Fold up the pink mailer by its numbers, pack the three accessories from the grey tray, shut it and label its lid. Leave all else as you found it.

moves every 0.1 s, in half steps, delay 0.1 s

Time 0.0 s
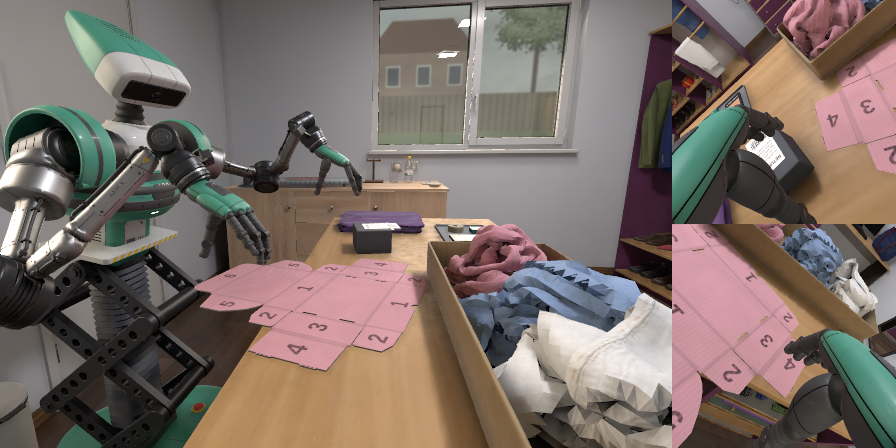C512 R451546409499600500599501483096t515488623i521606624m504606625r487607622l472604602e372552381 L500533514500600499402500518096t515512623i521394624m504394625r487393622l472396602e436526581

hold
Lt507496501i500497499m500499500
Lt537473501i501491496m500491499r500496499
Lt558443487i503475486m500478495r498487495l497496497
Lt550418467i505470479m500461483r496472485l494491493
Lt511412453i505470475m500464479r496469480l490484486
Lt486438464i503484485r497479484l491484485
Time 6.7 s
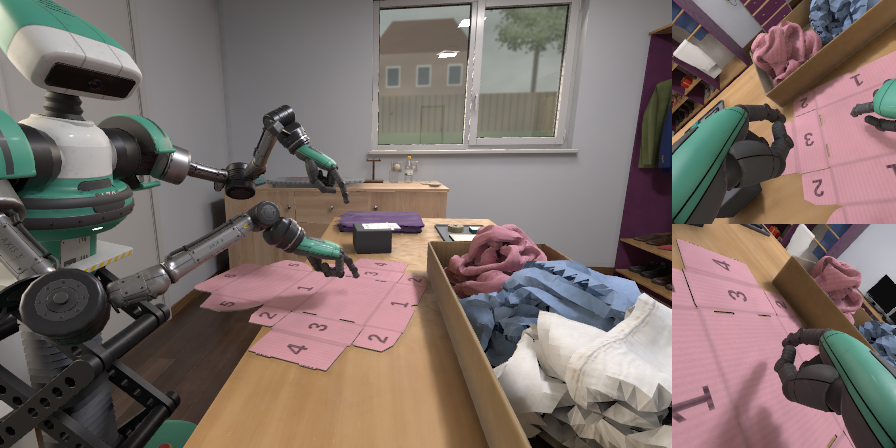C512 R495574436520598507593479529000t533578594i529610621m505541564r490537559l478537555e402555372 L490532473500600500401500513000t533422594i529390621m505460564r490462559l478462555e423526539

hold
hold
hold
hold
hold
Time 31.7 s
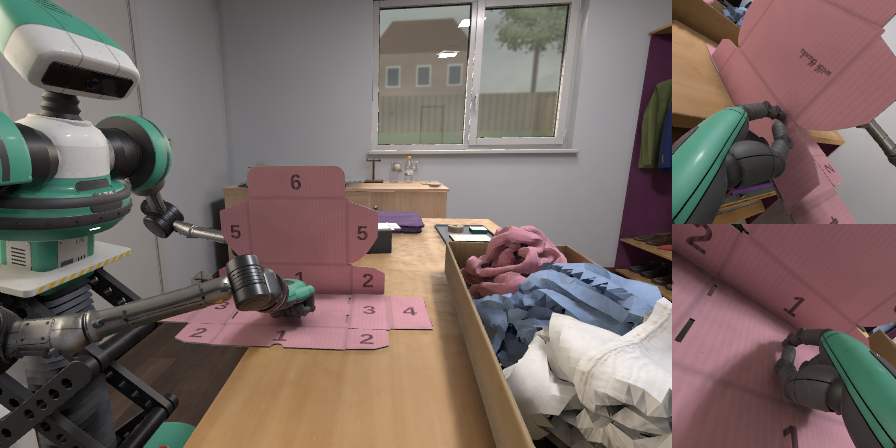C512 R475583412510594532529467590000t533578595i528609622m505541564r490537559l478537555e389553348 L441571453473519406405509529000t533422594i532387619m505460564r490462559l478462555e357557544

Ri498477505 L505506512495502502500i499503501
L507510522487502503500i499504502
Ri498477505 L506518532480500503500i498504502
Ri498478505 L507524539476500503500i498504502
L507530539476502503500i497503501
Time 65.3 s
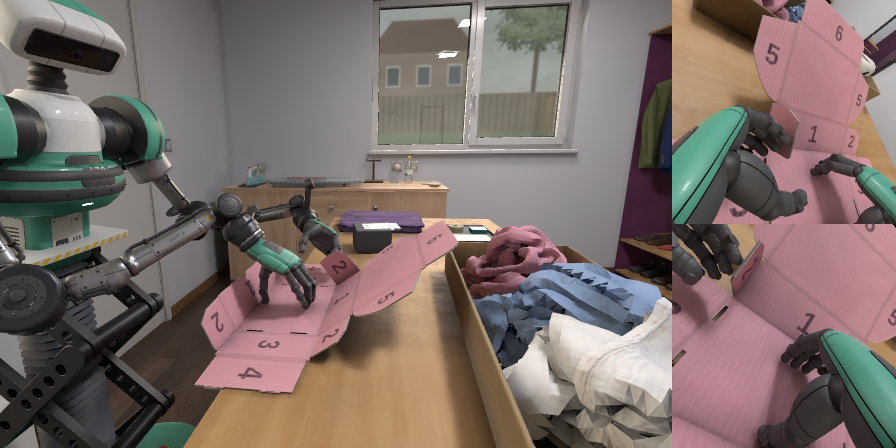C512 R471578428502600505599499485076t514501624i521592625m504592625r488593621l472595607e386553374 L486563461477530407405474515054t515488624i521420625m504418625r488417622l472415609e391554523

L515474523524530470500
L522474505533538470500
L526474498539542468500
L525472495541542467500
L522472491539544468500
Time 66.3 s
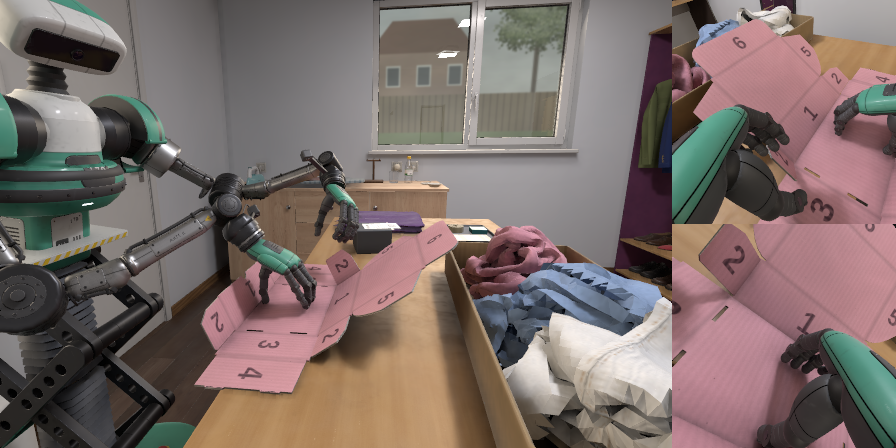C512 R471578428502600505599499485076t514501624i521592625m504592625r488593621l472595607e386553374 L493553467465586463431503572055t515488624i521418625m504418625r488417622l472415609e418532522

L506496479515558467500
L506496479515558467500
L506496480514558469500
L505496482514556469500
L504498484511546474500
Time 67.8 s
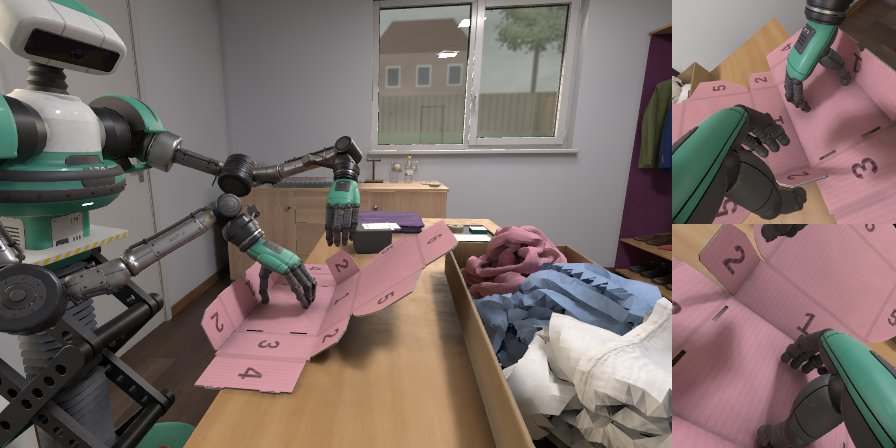C512 R471578428502600505599499485076t514501624i521592625m504592625r488593621l472595607e386553374 L498554459494600503512497599051t515486624i521420625m504419625r488419622l472417609e430519508

L517552493501502507500t500501500
L512546495t500501500
L508534497
L504524500
L503514499
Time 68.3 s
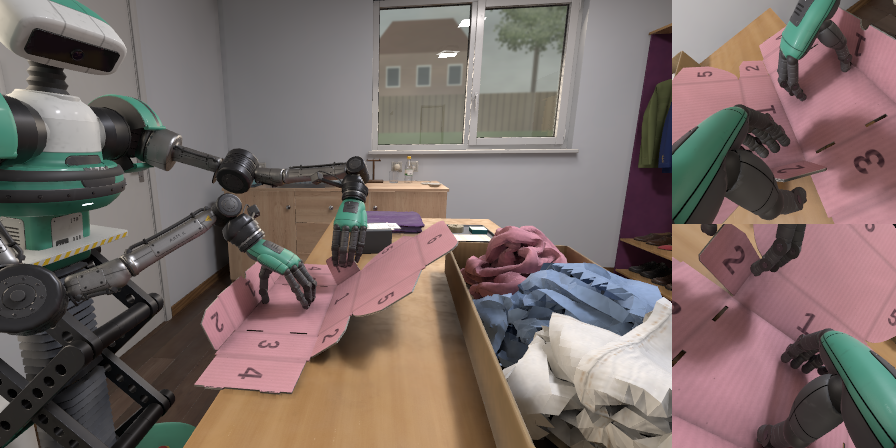C512 R471578428502600505599499485076t514501624i521592625m504592625r488593621l472595607e386553374 L500566458490599504513497599051t515486624i521421625m504420625r488420622l472418609e433516500

hold
hold
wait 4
L504502500
hold
L503500499499500502500
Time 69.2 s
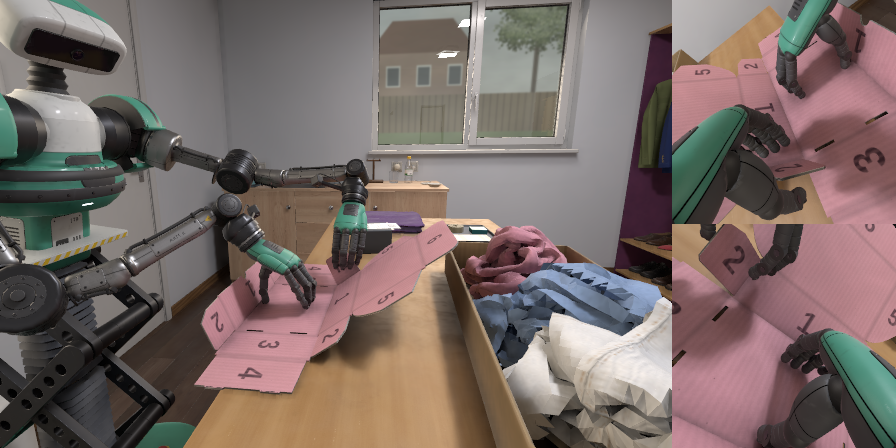C512 R471578428502600505599499485076t514501624i521592625m504592625r488593621l472595607e386553374 L501567458490599504513497599051t515486624i521421625m504420625r488420622l472418609e432516500

hold
hold
L502502496t500496500i500504500m500505500r500505500l500504500
L501502494t500495500i500505500
L501502494i500505500m500505500r500505500l500504500
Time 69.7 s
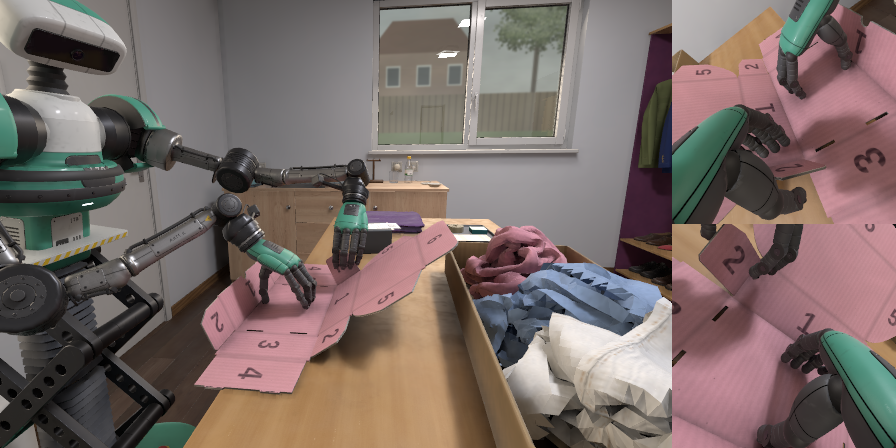C512 R471578428502600505599499485076t514501624i521592625m504592625r488593621l472595607e386553374 L501567458490599503513498599050t515486624i521421625m504420625r488420622l472418609e433515499

L501502494t500496500i500505500m500505500r500505500l500505500
L501502494t500496500i500505500m500505500r500505500
L501502494t500496500i500505500m500505500r500505500l500505500
L500502496502500501500t500496500i500505500m500505500r500505500l500505500
L500502496t500496500i500505500m500505500r500505500l500505500
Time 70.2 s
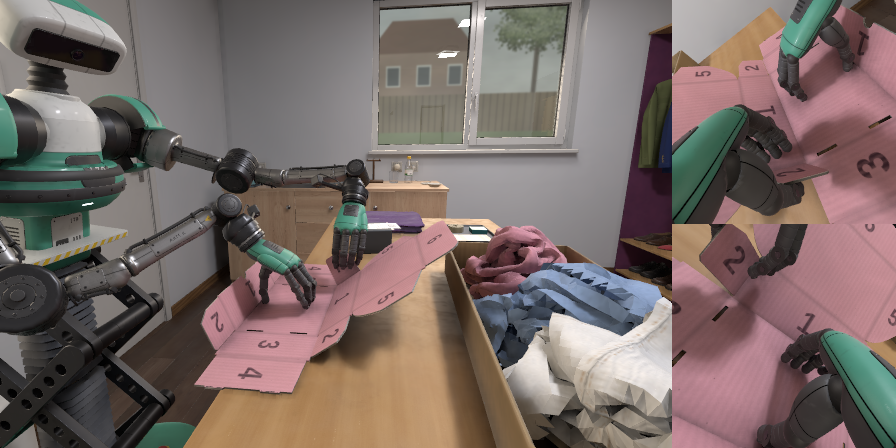C512 R471578428502600505599499485076t514501624i521592625m504592625r488593621l472595607e386553374 L500567456490599504513498599034t515479624i521430625m504430625r488429622l472426609e433515499

L499500493t500496500i500505500m500505500r500505500l500505500
L499500493t500495500i500505500m500505500r500505500l500505500
L501502494t500495500i500505500m500505500r500505500l500505500
L501502494t500495500i500505500m500505500r500505500l500506500
L501502494t500495500i500505500m500505500r500505500l500506500
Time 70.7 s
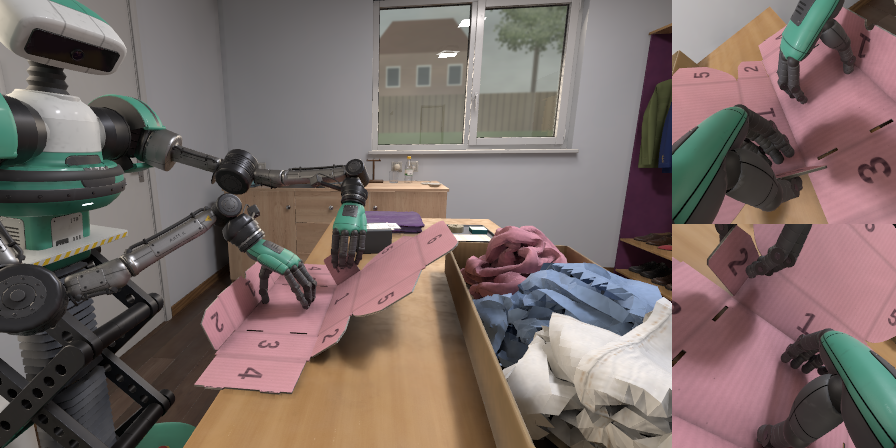C512 R471578428502600505599499485076t514501624i521592625m504592625r488593621l472595607e386553374 L500567455489599504513497599020t515473625i521438625m504437625r488437622l472434609e432516498

L501502494500498500500t499495500i500505500m500505500r500505500l501506500
Lt499495500i500505500m500505500r500505500l501506500
Lt499500500i500505500m500506500r500506500l500506500
Lt500501500i500506500m500506500r500506500l500505500
Lt501495498i500502499m500501499r500505500l500505500
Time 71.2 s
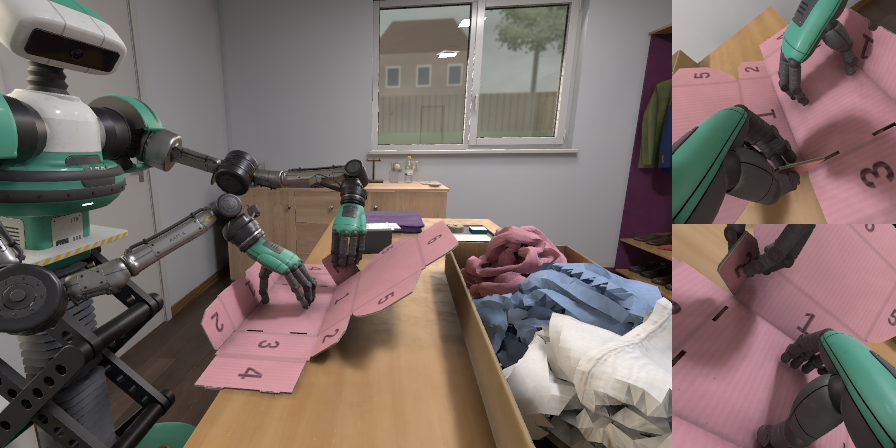C512 R471578428502600505599499485076t514501624i521592625m504592625r488593621l472595607e386553374 L499567454489599504512497599008t515467625i521444626m504444626r488444622l473442609e432517498

Lt502481495i499507497m500502498r500504499l500504500
Lt503471489i499511494m500504497r501505498
Lt504469486i499512493m501507496r501507497
Lt504473488i499513494r501508496
Lt504473488i500514494m501509496l500501500
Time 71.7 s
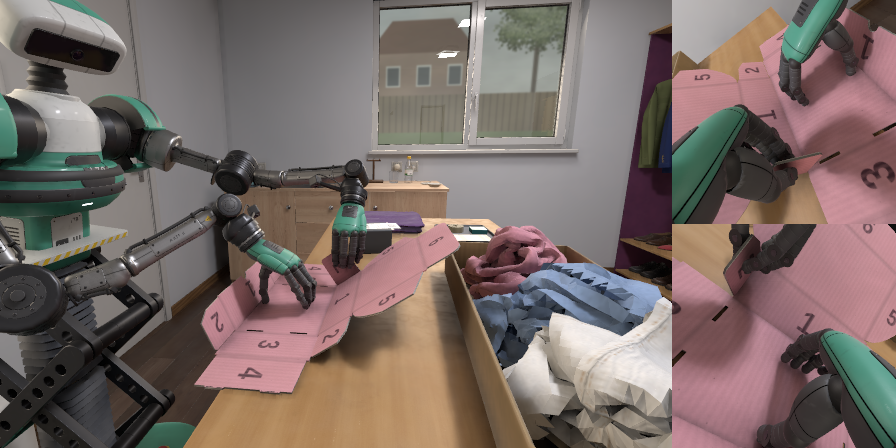C512 R471578428502600505599499485076t514501624i521592625m504592625r488593621l472595607e386553374 L499567454490599504513497599000t515462624i520450624m504447625r487446623l472449609e432517498

L501500503501500498500
L495502504499500488500
L487502507498498481500
L483504507498498479500t503471486i493511494m500507496
L483506507498500479500
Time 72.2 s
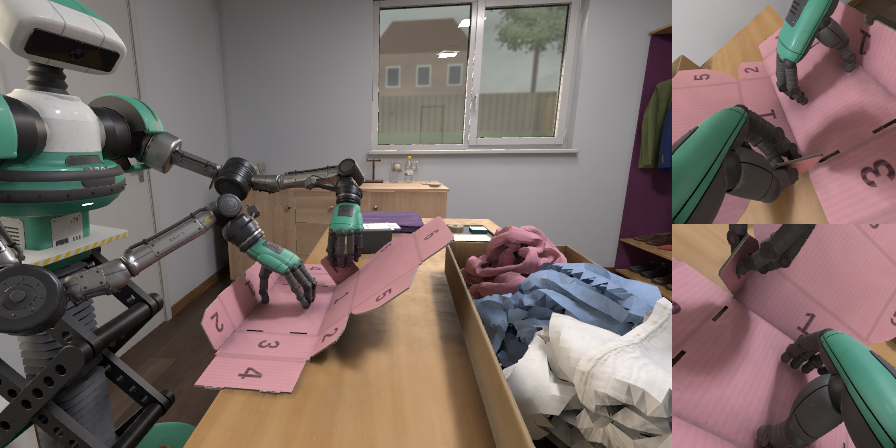C512 R472578428502600505599498485076t514501624i521592625m504592625r488593621l472595607e386553374 L498567454497600503513497599000t515463624i527452624m505448625r487447622l472450609e429523504

L483506507498500479500
L483508507498498479500e466534550
L483510507498498479500t506472487i498513493
L482510509497498480500
L484512510497498480500
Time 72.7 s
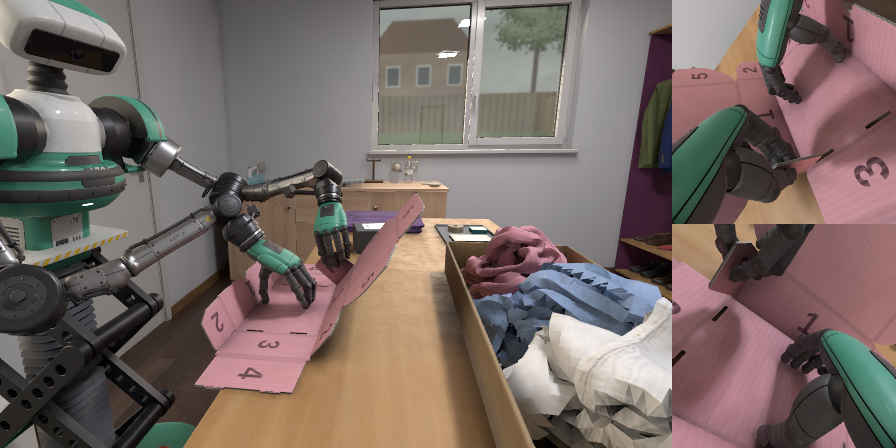C512 R471578428502600506599499485076t515501624i521592625m504592625r488593621l472595607e386553374 L494567455519598500512498599000t514462624i522450624m505448625r486446623l472450609e420533517

L485514508498500479500
L483514507498500479500
L483516507497498480500t506472487i495513494m500508496
L485518508497498480500
L485520508498498481500
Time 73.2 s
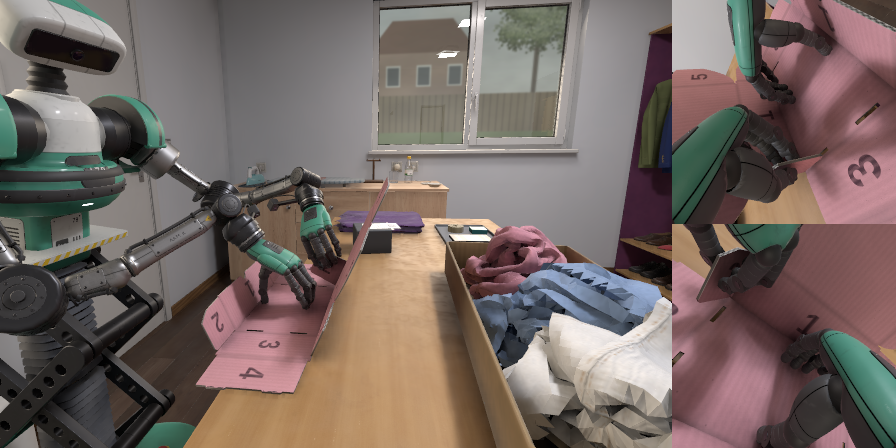C512 R471578428502600506599499485077t514500624i521592625m504592625r488593621l472595607e386553374 L490568456539592496512499599000t514462624i523451624m505448625r486446622l472450609e410540526

L486522509499498479500
L489522508498500479500t508472487i501512494
L489524508497500480500
L491524509497498483500
Li498513493
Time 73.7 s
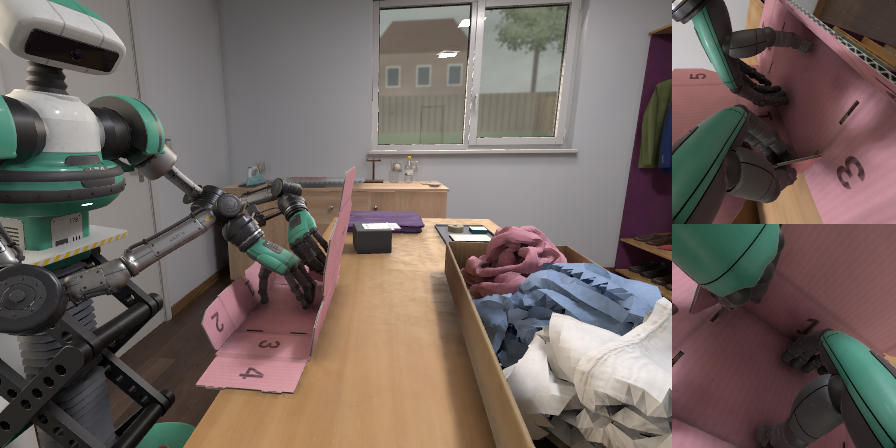C512 R471578428502600506599499485077t515500624i521592625m504592625r488593621l472595607e386553374 L487570456556583494512499599000t513462624i521450624m505448625r486446622l472450609e400544533

L499516506500498500500
hold
Lt509472487i501512495
L504514506
L504520505
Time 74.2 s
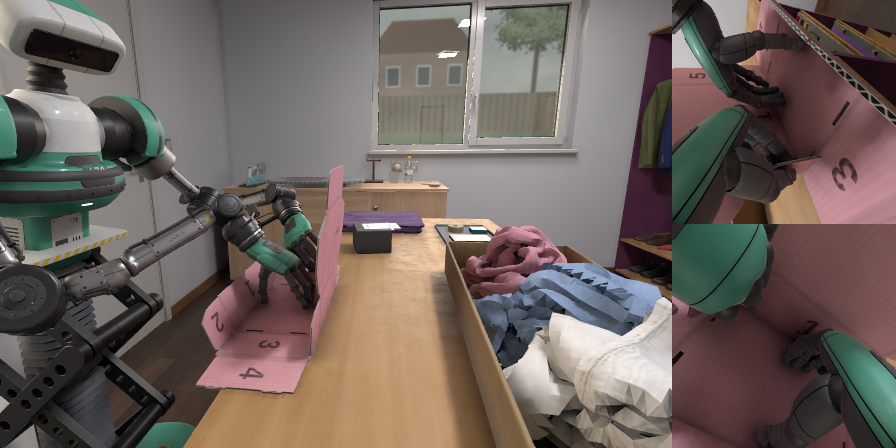C512 R471578428502600506599499485077t515500624i521592625m504592625r488593621l472595607e386553374 L486572457562578493512500599000t513462624i519450624m505448624r486446622l472450609e397545534

L503528504i497514493
L504532502
L505532503t509471486r502507497l501501499
L507532504t505471486i495510494m500506497r501505498
hold
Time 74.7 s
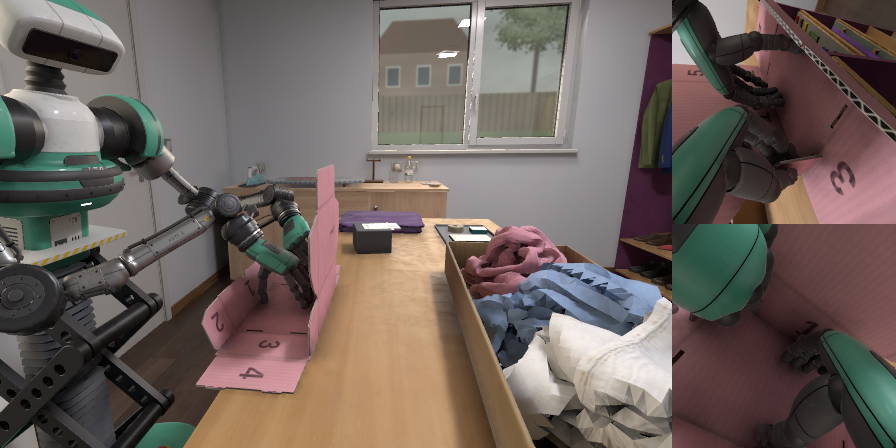C512 R471578428502600506599499485075t515502624i521592625m504593626r488593621l472595607e386553374 L486572456563577492512500599000t514462624i525452624m505449624r487447622l472450609e397545534

L508532506
L511532505
hold
L512532506
hold
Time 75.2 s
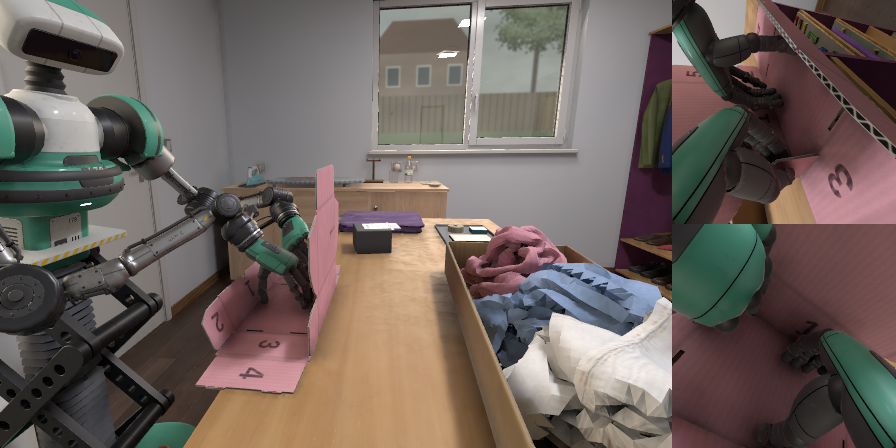C512 R471577428502600506599499485075t515502624i521592625m504593626r488593621l472595607e386553374 L485573456563577492512500599000t512461623i518449624m504448624r487447622l469450609e396545534

hold
L511532505
L508534506
L506534505
L506534505
L504534505
hold
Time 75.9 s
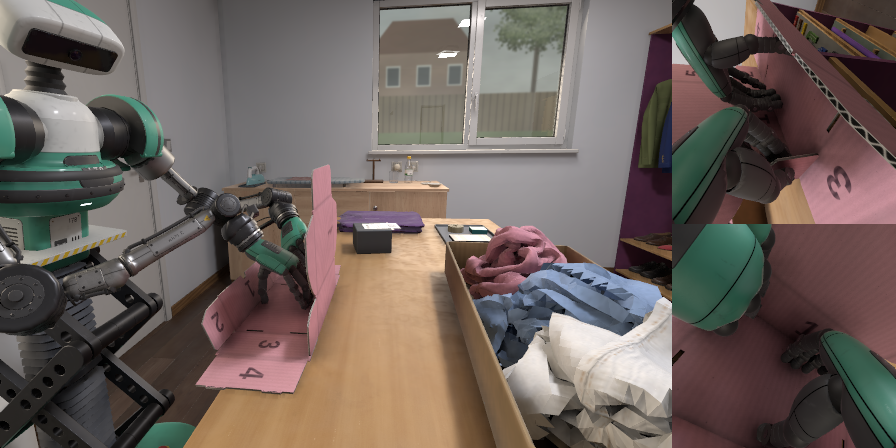C512 R471578428502600506599499485075t515502624i521592625m504592626r488593621l472595607e386553374 L485573456564577492512500599000t512461623i518449624m504448624r487447622l468450609e396545534

L506534505
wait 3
L504536505
L503536504
L501536503
hold
L501536503
hold
hold
R501512498e499498488
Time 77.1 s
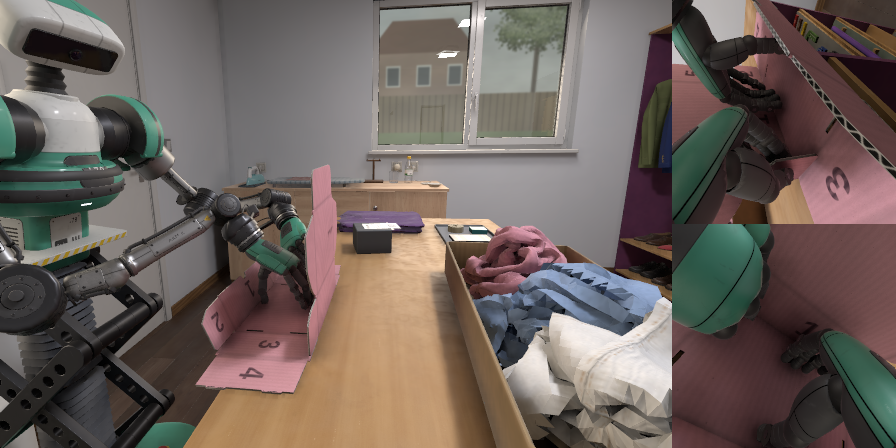C512 R471578428502600505599499485075t515502624i521592625m504592626r488593621l472595607e386553374 L485573456564576492512500599000t510461623i518449624m504448624r487447622l467450609e395546534

R501498498t500496501i500504501m500504500r500504501l500502499e506492483
R503472495t500489500i500507501m500510500r500510501l500507497e510490485
R501442489501496498500t500487499i500512499m500513500r500509500l500509495
R498424477496492498500t500491498i500510498r500508499l499509495
R496418464494488499500i500506498r500505499
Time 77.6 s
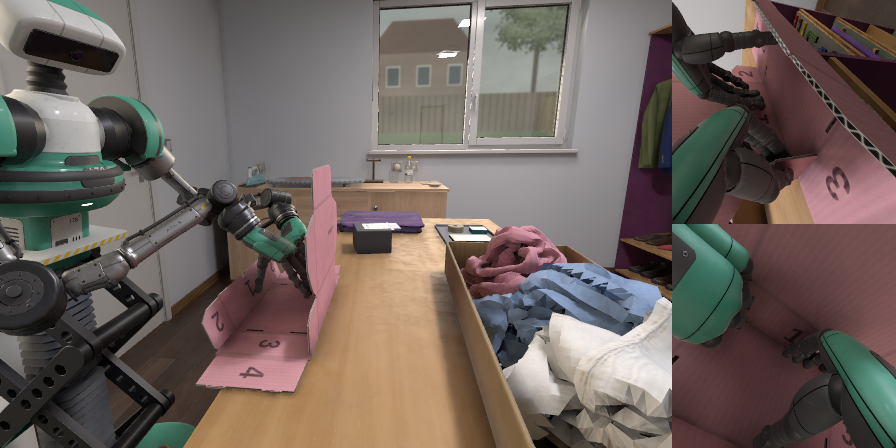C512 R470571427502600505599498486093t515492624i521600626m504602626r488602622l473599605e388551371 L485573456564576492512500599000t510461623i518449624m504448624r487447622l467450609e395546534

R490424450494486499500l499504498
R484438435496484498500t500499500r500502500
R476466416501482498500
R469490403505478498500
R457504404506476496500
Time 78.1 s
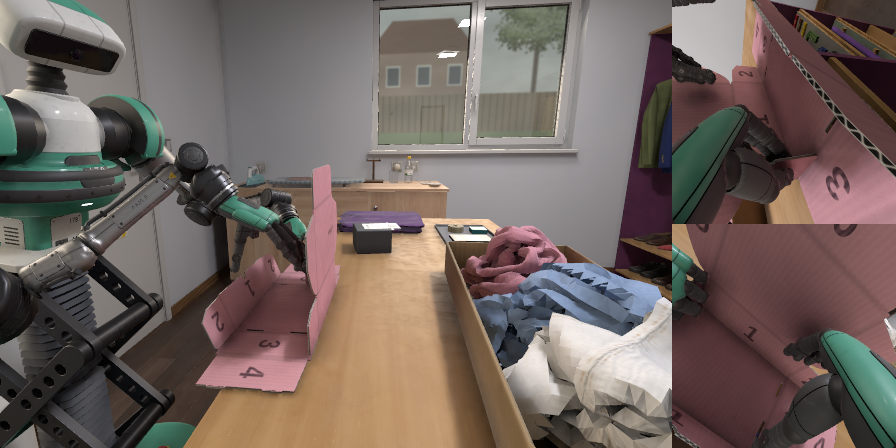C512 R464552409506600503600494502096t515488623i521603625m504606626r487607621l472604602e386547358 L485573456564576492512500599000t510461623i518449624m504448624r487447622l467450609e395546534

R451512416506478496500
R453528442505482496500
R461544467504488493500
R480562483504498493500
R500572491504506493500
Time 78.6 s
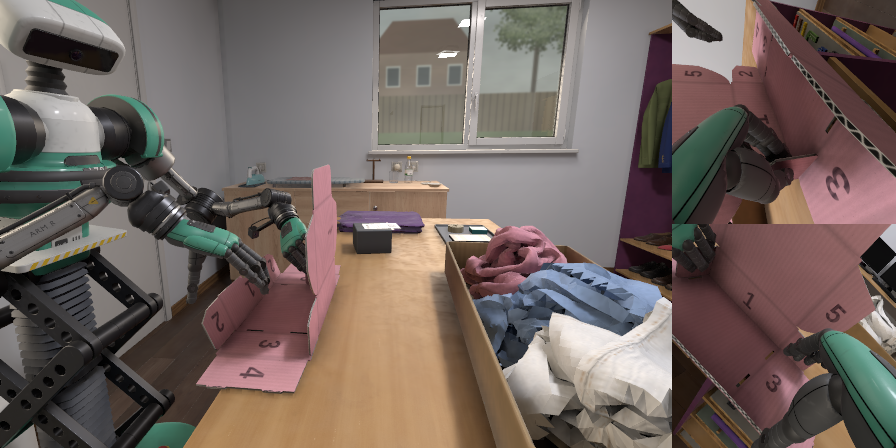C512 R451558392512599509597487519096t515488623i521603625m504606626r487607622l472604602e361545338 L485573456564576492512500599000t510461623i518449624m504448624r487447622l467450609e395546534

R519564489501516494500
R533550488501524494500
R548528484500534496500
R559510481499542497500
R562502480497546496500
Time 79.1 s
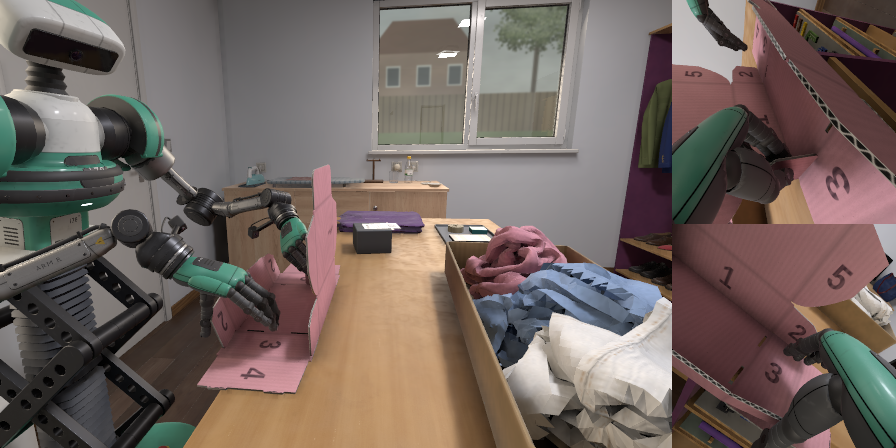C512 R459571388519598507598481496096t515487623i521603625m504606626r487607622l472604602e354550344 L485573456564576493512500599000t510461623i518449624m504448624r487447622l467450609e395546534

R561502482497548496500
R552502491499554497500
R541500503499562497500e557518574
R529500517498562499500t501501500 L500534504
R519498528500558500500e560502567
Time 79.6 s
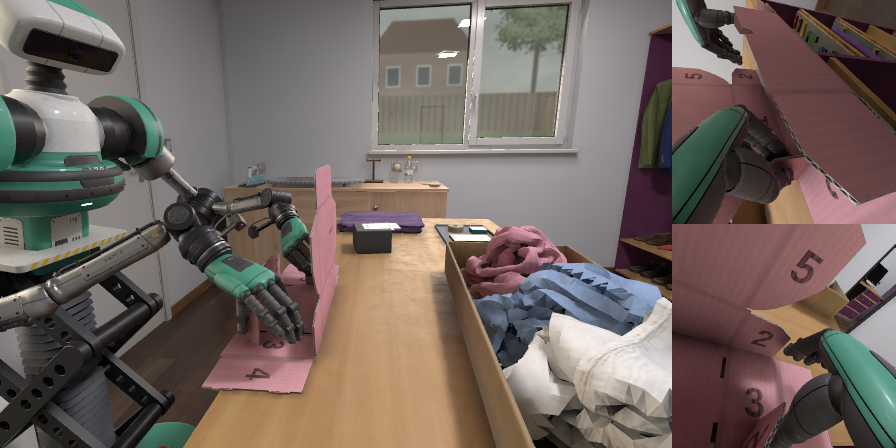C512 R471571385522597496583479449096t514487623i521603625m504606626r487607622l472604602e367557361 L485574456564577493511500599000t510461623i518449624m504448624r487447622l467450609e395546534

R509498540500546500500e555494546
R498498548498534499500e546490533
R487500552499522502500t502500500e527494532
R481500551499512502500t502499500e510502532
R479500545e501504525
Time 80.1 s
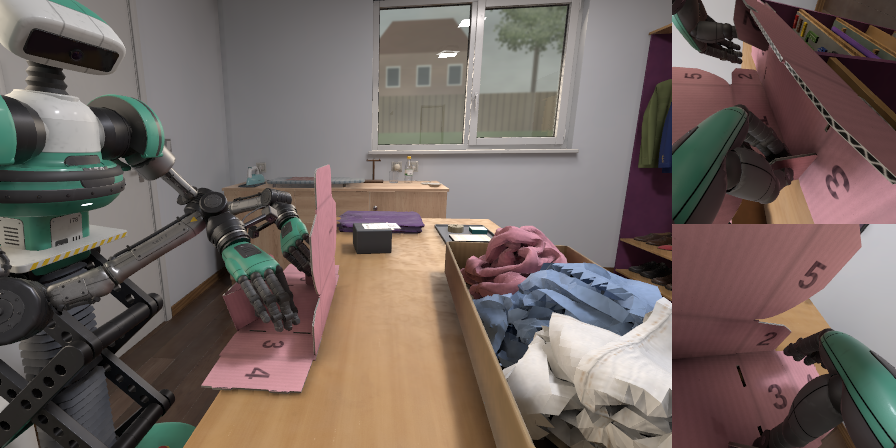C512 R470571396519598489562479424096t515490623i521603625m504606626r487607622l472604602e379557374 L485574456564577493512500599000t510461623i518449624m504448624r487447622l467450609e395546534

R481502533500502500500t502498499
R500500504t501497499
R516502477501498503500t500497498
R527502451502492505500t500498499
R530502437504484506500t501499499
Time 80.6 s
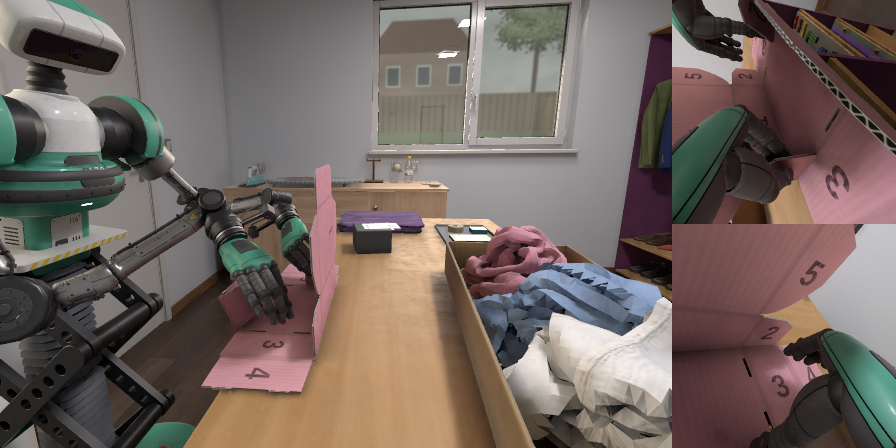C512 R468570399519597488561479424096t517488623i521603625m504606626r487607622l472604602e379557377 L485574456564577492512500599000t510461623i518449624m504448624r487447622l467450609e395546534

R526502428505476507500t499501500e480498452
R519500427506466510500t498500501
R519498438506454514500
R523496451503444515500
R524496470501438512500
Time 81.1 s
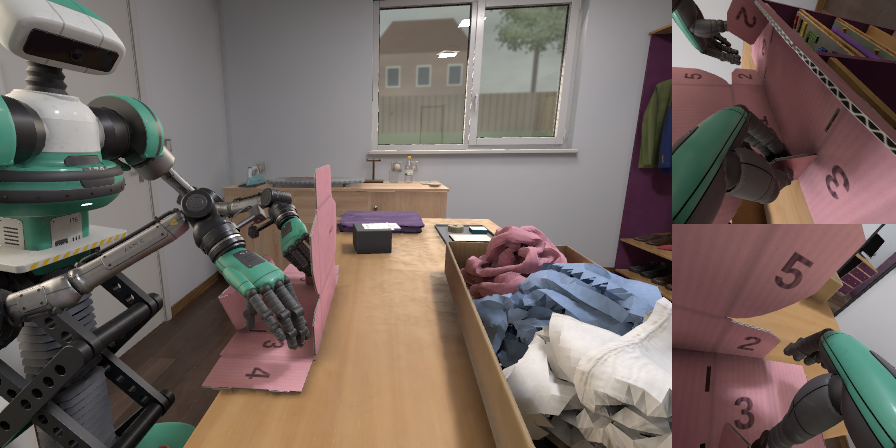C512 R474569380511599499585490448096t515487623i521604625m504606626r487607622l472604602e375555363 L485574456564577492512500599000t510461623i518449624m504448624r487447622l467450609e395546534

R519498485499434506500
R508504502496436498500
R495510513497444489500
R476514517501456485500
R458514517506466485500
